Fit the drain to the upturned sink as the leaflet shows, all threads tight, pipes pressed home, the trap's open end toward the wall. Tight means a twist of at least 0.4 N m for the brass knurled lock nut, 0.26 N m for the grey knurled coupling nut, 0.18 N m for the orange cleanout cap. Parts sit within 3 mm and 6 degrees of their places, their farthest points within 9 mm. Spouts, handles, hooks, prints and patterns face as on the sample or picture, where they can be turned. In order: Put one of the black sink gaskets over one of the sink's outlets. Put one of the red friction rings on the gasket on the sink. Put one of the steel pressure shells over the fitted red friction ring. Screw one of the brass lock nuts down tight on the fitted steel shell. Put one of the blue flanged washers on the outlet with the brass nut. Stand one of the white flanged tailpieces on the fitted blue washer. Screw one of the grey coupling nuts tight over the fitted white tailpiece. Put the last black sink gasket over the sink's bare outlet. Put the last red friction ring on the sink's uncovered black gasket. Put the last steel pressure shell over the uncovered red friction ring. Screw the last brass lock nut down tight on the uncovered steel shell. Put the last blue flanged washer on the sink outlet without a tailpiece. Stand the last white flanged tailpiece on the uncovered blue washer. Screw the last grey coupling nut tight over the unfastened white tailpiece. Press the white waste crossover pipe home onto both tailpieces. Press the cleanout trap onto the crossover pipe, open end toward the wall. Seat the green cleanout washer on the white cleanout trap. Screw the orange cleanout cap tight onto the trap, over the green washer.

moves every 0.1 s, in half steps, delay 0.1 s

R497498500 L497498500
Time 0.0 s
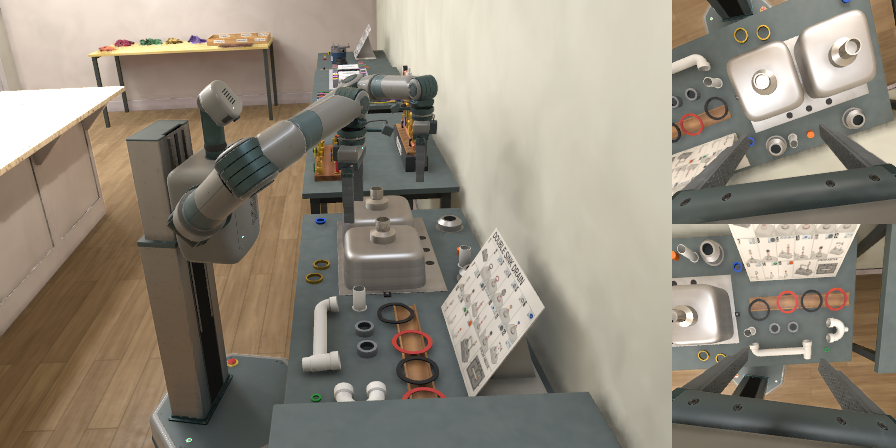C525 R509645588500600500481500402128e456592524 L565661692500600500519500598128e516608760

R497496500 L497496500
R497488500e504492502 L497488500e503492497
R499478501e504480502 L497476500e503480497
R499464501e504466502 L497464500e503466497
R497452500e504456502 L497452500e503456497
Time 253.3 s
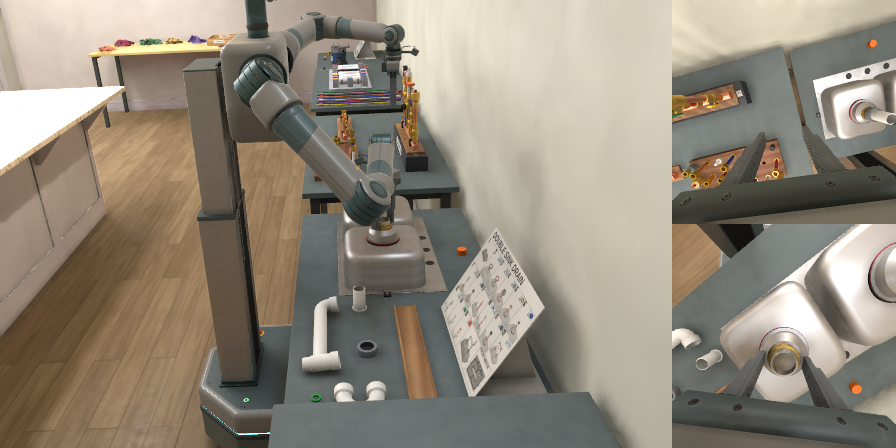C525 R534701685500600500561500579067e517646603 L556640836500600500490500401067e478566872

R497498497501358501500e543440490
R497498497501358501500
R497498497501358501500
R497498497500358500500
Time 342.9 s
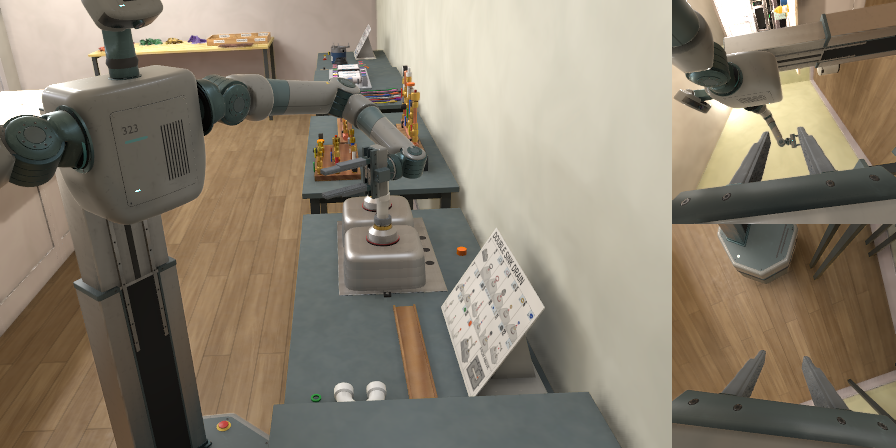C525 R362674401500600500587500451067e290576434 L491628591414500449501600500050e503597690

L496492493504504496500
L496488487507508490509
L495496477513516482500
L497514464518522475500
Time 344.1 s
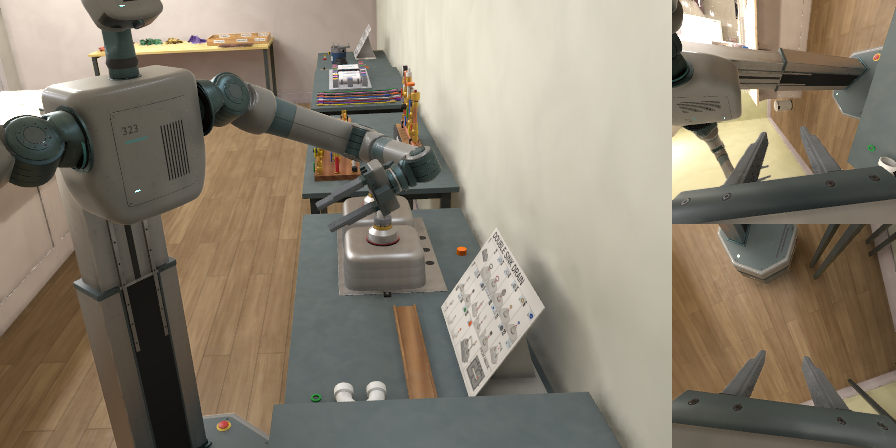C525 R362674401500600500587500450067e290576434 L491644570411542483538590521059e516625658

L505594422524526464500e556484372
L506596424524526464500e551476369
L506598424523524463500e544476365
L506598424523524463500e536474359
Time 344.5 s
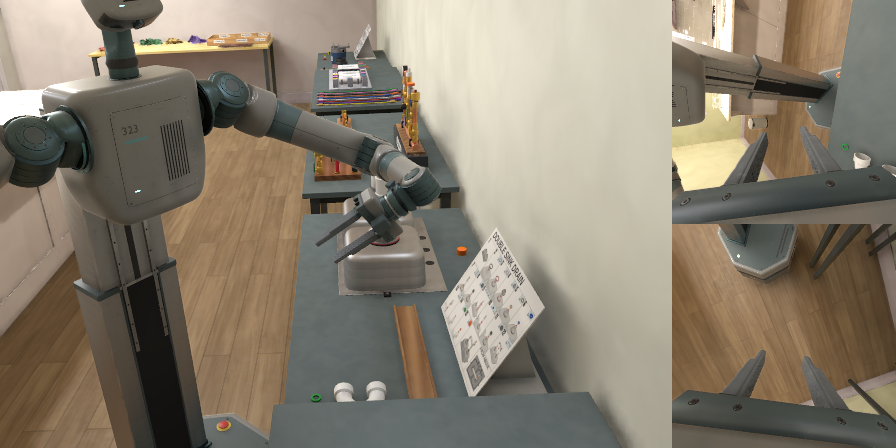C525 R362675401500600500587500450067e290576434 L491659557419559504558577526059e524625636

L507602425523524463500e523482354
L510602425523524463500e513482346
L510604425521524461500e501488344
L512602427521524461500e490492344
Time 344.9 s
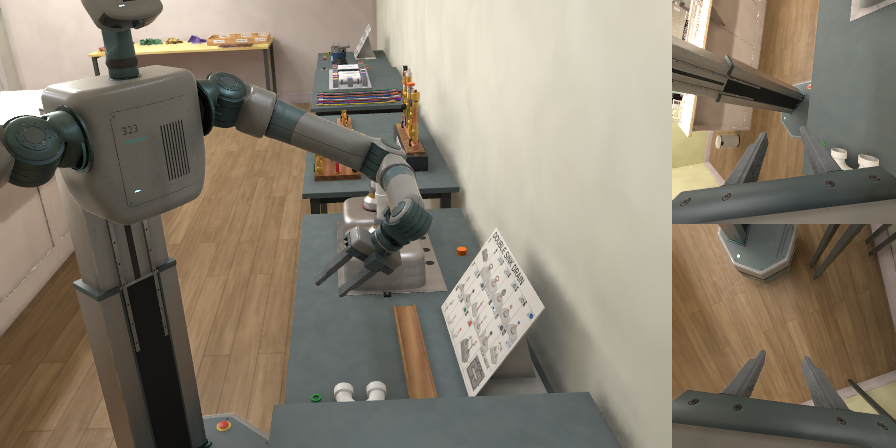C525 R362675401500600500587500450067e290576434 L493676544435572524576560526059e529622613

L510602428521524461500e478490338
L513602431521524461500e464496337
L513602434520526460500e449506341
L514602438520526460500
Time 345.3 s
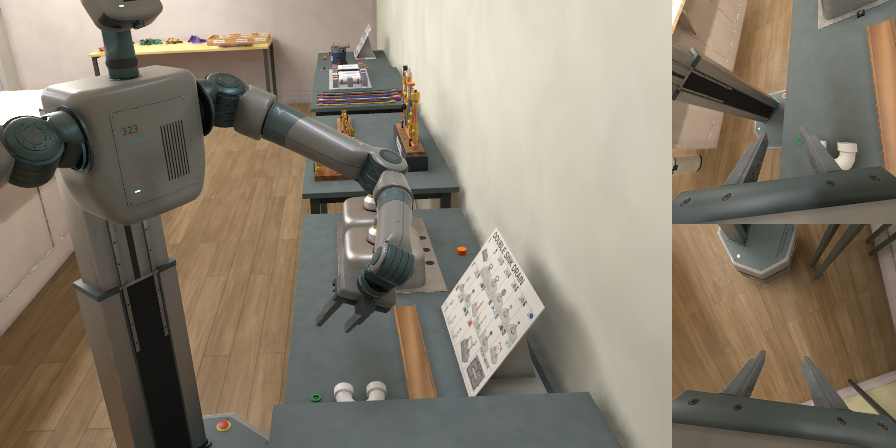C525 R362675401500600500587500450067e290576434 L494694531455579542589540521059e526621586

L512600442520526460500
L512600448519524461500
L510598461519524461500
L511594474517522465500
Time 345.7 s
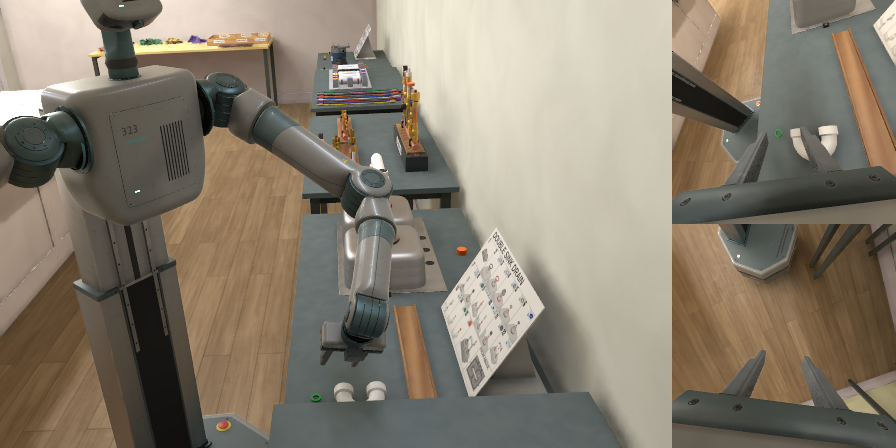C525 R362675401500600500587500450067e290576434 L497711521480580557598517511059e514625562

L506578495511516474500
L502560511
L501536516500504494500
hold
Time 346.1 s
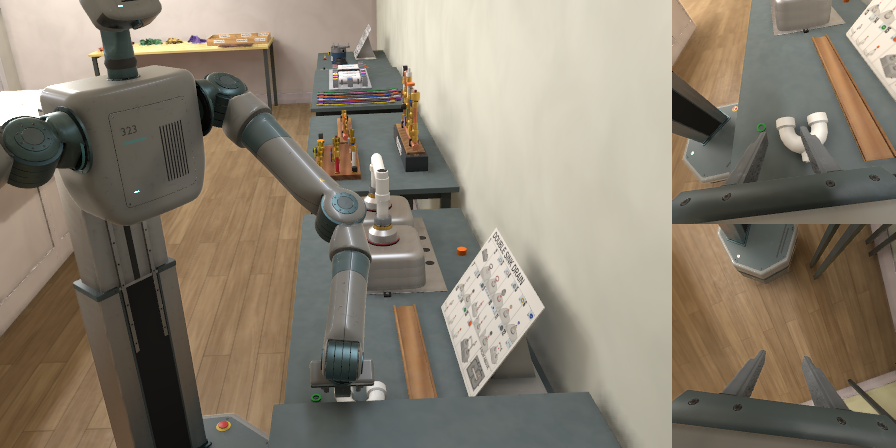C525 R362675401500600500587500450067e290576434 L498724518498576565600501502059e500631550

L500506506
hold
hold
hold
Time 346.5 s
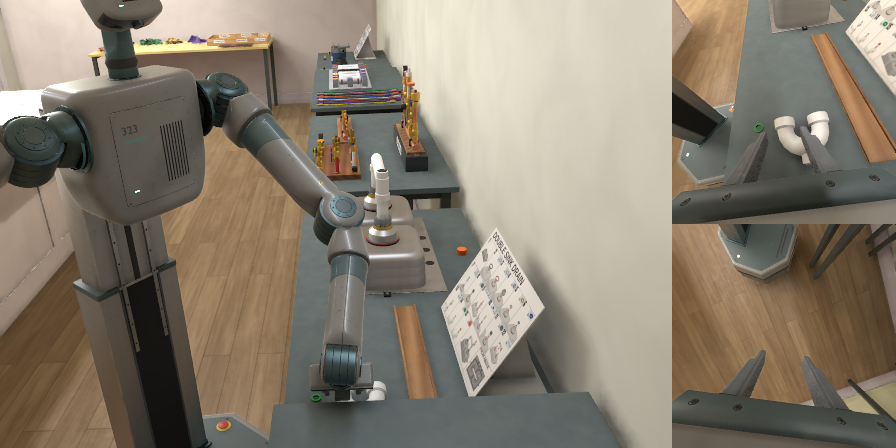C525 R362675401500600500587500450067e290576434 L498727519499576564600500501059e500633550

hold
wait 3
L500498506
hold
hold
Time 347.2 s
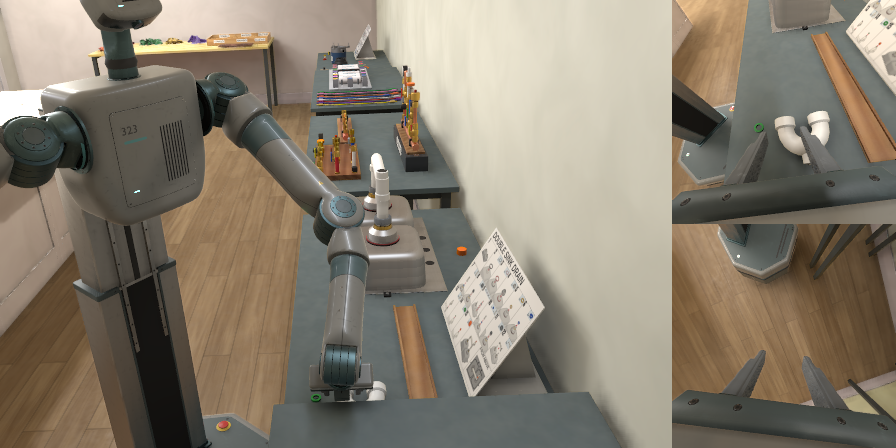C525 R362675401500600500587500450067e290576434 L498727519499576564600500501059e500633550

hold
hold
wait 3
L501510516
L500524530
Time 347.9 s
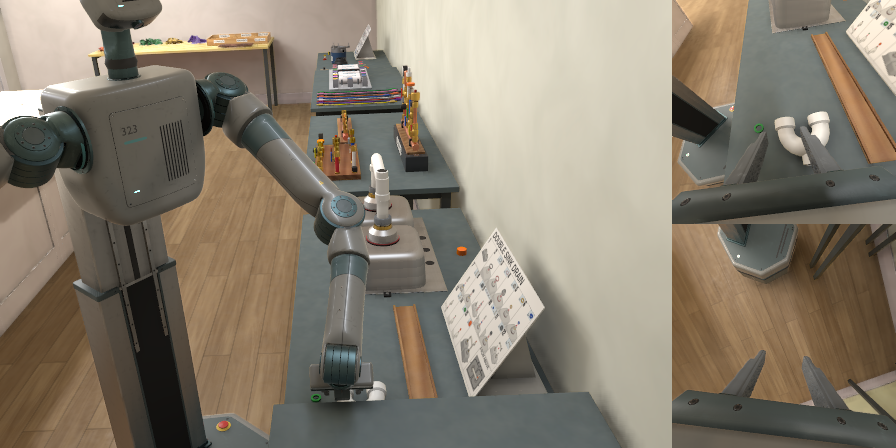C525 R362675401500600500587500450067e290576434 L498727520499576564600500501059e500633550

L501544548e505520523
L502558558
L502556555
L500546544
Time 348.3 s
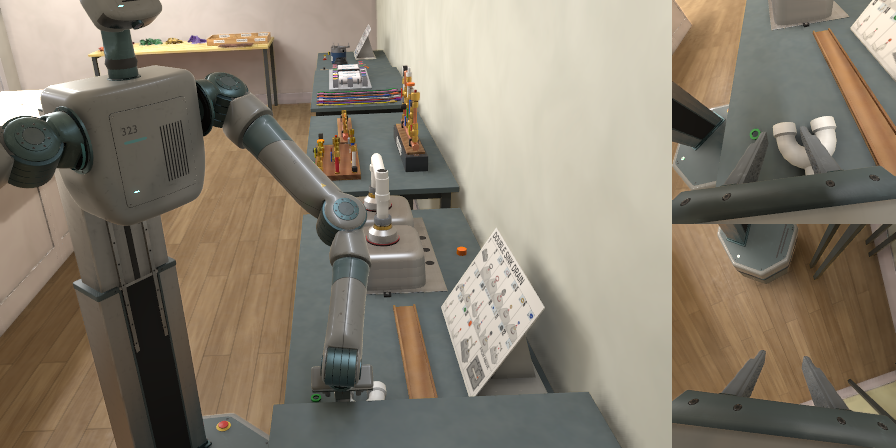C525 R362675401500600500587500450067e290576434 L499734527499576564600500501059e501636554

L500526527
L501512513
hold
hold
